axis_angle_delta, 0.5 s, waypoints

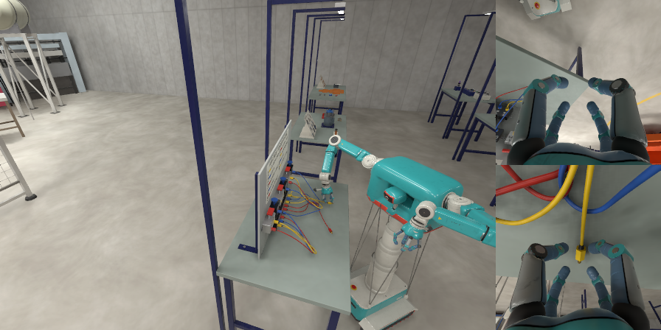R 202 -447 45, -20 13 -97, -96 -24 16, 43, tips 0 -28 123, 28 0 123, 0 28 123, -28 0 123. L 378 267 319, 20 -5 -98, -54 83 -15, 44, tips 0 28 123, 29 0 123, 0 -29 123, -29 0 123. Base. Camera 1360 758 1230, -32 -81 -48, -92 38 -2

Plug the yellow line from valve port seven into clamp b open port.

right position: -0.6 -0.3 -3.4; rotation: -0.11 0.01 -0.99 4.2; gripper: 3.8; thumb: 0.0 0.2 0.0; index: -0.3 0.0 0.0; middle: 0.0 -0.3 0.0; ring: 0.2 0.0 0.0
left position: 0.0 0.0 0.0; gripper: 4.4; thumb: 0.0 0.0 0.0; index: 0.0 0.0 0.0; middle: 0.0 0.0 0.0; ring: 0.0 0.0 0.0
base: 0.0 0.0 0.0
